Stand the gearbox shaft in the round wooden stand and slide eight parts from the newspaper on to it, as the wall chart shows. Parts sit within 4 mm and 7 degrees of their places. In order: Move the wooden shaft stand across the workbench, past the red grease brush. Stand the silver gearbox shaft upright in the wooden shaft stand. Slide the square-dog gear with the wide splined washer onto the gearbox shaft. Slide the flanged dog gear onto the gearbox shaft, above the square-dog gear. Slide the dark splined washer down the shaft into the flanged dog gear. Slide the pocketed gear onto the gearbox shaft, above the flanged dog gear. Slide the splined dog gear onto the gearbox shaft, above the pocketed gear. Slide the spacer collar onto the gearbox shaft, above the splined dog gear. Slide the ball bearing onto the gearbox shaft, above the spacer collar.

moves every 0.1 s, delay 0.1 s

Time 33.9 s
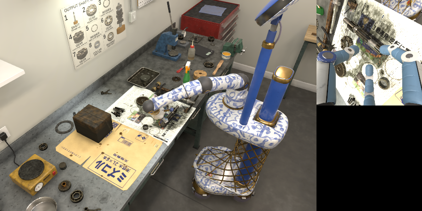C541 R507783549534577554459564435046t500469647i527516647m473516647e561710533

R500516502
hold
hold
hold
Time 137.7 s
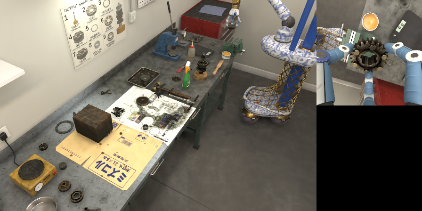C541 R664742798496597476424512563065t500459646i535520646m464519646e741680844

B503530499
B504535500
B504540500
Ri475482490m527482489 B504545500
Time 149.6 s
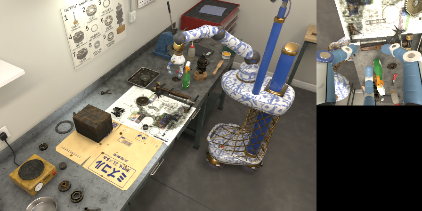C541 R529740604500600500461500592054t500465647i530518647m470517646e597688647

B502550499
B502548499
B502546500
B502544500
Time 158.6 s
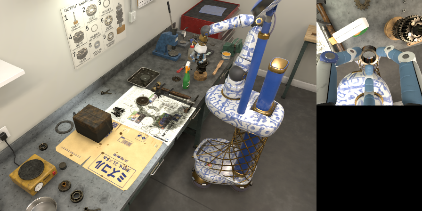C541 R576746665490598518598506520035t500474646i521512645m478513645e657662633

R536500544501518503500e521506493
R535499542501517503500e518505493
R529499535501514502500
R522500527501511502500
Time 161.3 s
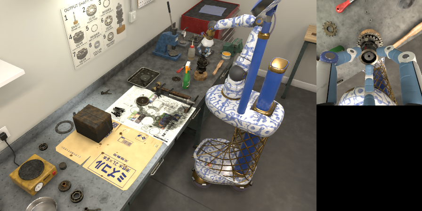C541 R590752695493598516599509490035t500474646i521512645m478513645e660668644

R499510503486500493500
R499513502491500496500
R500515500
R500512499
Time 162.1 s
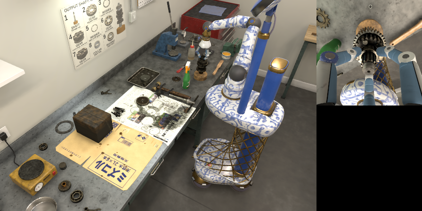C541 R590760695500600500599500489035t500474646i521512645m478513645e656674654

hold
Rt500509497i489495496m510494496
Rt500503499i496498499m503498499
Rt500499500i501500500m499500500
Rt500499500i501500500m499501500
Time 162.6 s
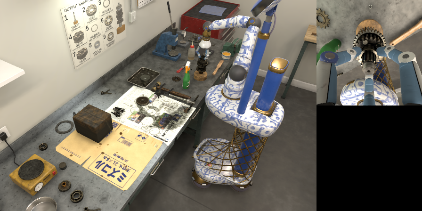C541 R590760695500600500599500489036t500474646i522513646m477513646e656674654

Rt500498500i501501500m499501500
Ri501501500m499501500
hold
R500500500t500499500i502501500
Rt500498500i503501500m499500500
Rm499501500
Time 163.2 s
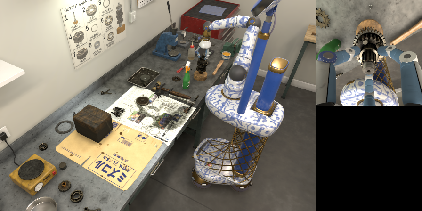C541 R590760695500600500599500489042t500471646i524514646m475514646e656674654

Ri502501500
Rm499501501
hold
R500497500t500496500i503502500m496502500
R500484500t500491500i508505500m492504500
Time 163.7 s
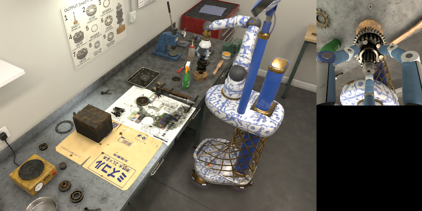C541 R590760695500600500599500489046t500469646i527515646m473516647e656674654

R499468498t500486500i512507500m488507500
R496457492500497500500t500486500i513508500m487507500
R490453485500493500500
R483458473500489499500m495503500
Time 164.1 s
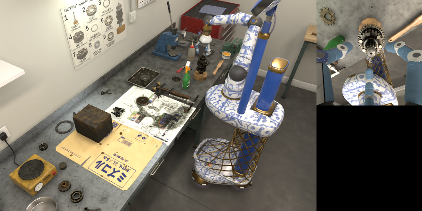C541 R588744692500600501600500493078t500453646i541523646m459523646e655669648

R476467462499485499500
R471478456499482500500
R470487453499481500500
R470499452499481500500e486494497
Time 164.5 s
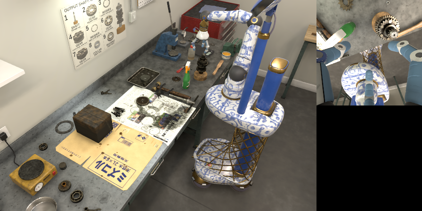C541 R577733676500600501599500517082t500452646i542525646m458524647e651665644

R469508452499481500500
R469513453499481500500
R469515453499482500500
R469516452500482501500
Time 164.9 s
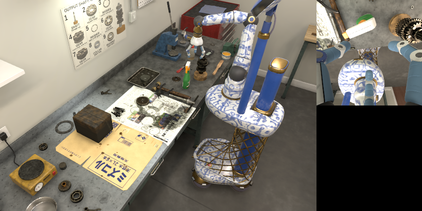C541 R566737659501600500592499540082t500452646i542525646m458524647e646663644

R469517452500482501500
R470516452499482501500e467498501
R470516453499482500500e464499500
R469516453499482500500e461502500
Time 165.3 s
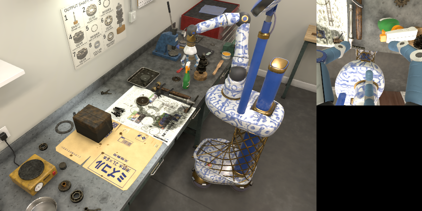C541 R553744639501600501578499562082t500452646i542525646m458524647e633662645

R469517453499482501500
R469516453499482501500
R470516453499482501500
R469516452499483501500
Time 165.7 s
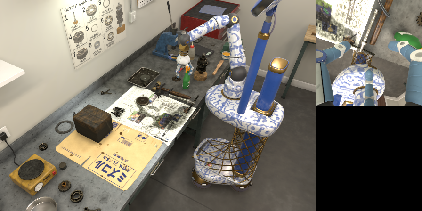C541 R538751617501600500557499582082t500452646i542525646m458524647e611665644

R470516453499483501500
R470516453499482501500
R469516453500482501500
R469516453500482501500
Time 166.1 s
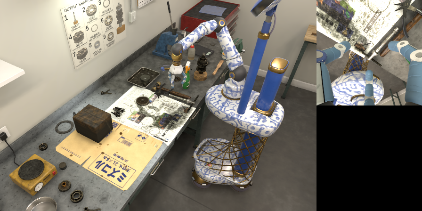C541 R525758598501600500534499594082t500452646i542525646m458524647e590673641

R470516453499482501500
R470516453499482501500
R470517453500482501500
R469517453500482501500
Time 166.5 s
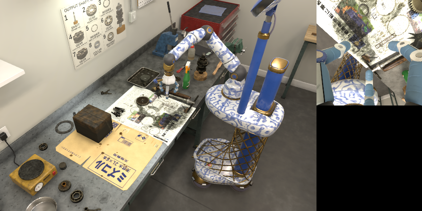C541 R514764581501600500512500599082t500452646i542525646m458524647e575680634

R469517453499482501500
R469516453499482502500
R470517454500483502500
R470517454500483501500
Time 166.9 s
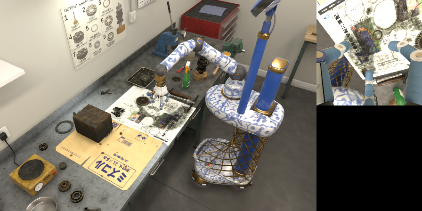C541 R500771559501600500483500599082t500452646i542525646m458524647e557696615

R470516455499483501500
R474514462499485501500
R481512471500489502500
R489507484500494502500
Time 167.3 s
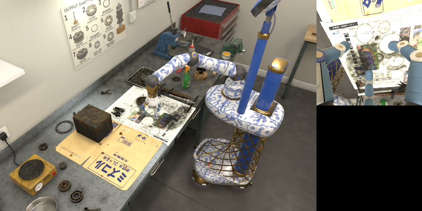C541 R490776544502600500465501594082t500452646i542525646m458524647e551707600

hold
R499500501500499501500
R500500501
hold
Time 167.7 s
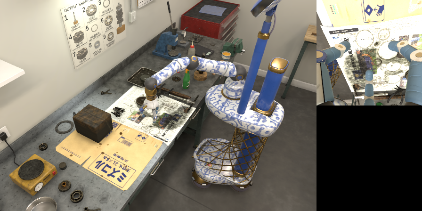C541 R488778542500600500461500592082t500452646i542525646m458524647e550710594

hold
B500502500
B500505500
B501509500
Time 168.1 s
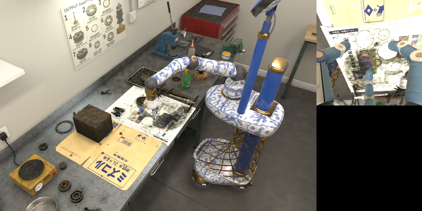C541 R488778541500600500461500592082t500452646i542525646m458524647e550710594

B501512500
B501516500
B501520500
B502524500
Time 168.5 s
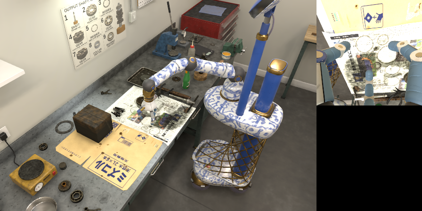C541 R484778537500600500461500592082t500452646i542525646m458524647e547710590

B502527499
B502529499
B502532500
B503536500
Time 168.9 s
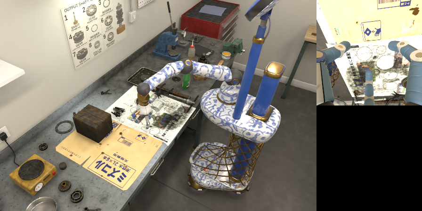C541 R476778527500600500461500592082t500452646i542525646m458524647e538710579

B503539500
B503541500
B503543500
B503545499
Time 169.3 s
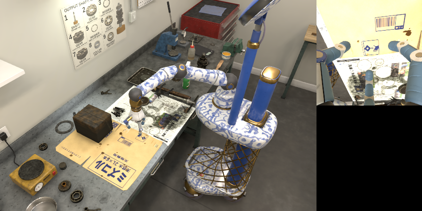C541 R465778514500600500461500592082t500452646i542525646m458524647e527710566

B503547499
B504549500
B504551500
B504552500
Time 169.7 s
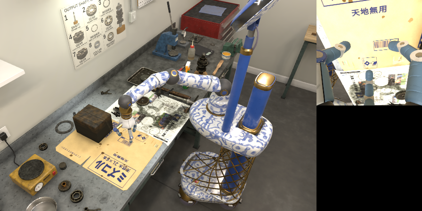C541 R453778500500600500461500592082t500452646i542525646m458524647e517710554

B504552499
B504553499
B504554499
B503554500
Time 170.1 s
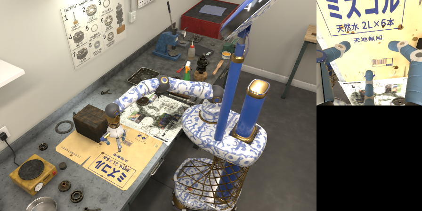C541 R437778481500600500461500592082t500452646i542525646m458524647e500710533

B503553500
B504553500
B504552500
B504552500
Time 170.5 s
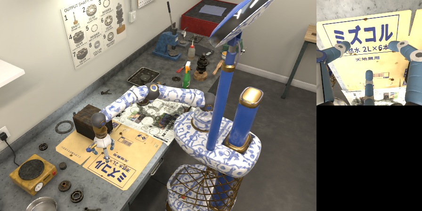C541 R423778464500600500461500592082t500452646i542525646m458524647e485710516

B504550499
B504549499
B503547500
B503546500
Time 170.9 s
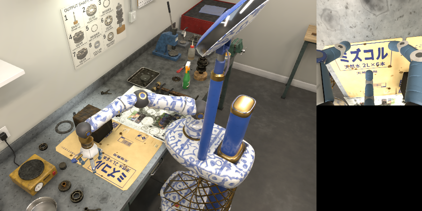C541 R411778450500600500461500592082t500452646i542525646m458524647e475710504

B503543500
B503541499
B503538499
B502536500
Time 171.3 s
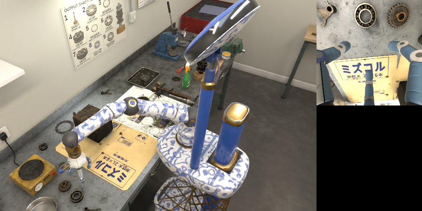C541 R400778436500600500462500592082t500452646i542525646m458524647e463710490

B502533500
B502530500
B502526500
B502523500
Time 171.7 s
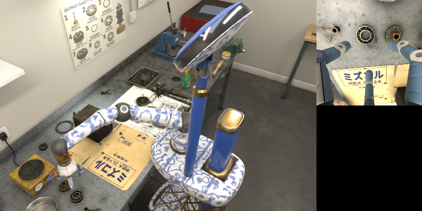C541 R391778425500600500462500592082t500452646i542525646m458524647e454710479

B502520500
B501516500
B501512500
B501509500
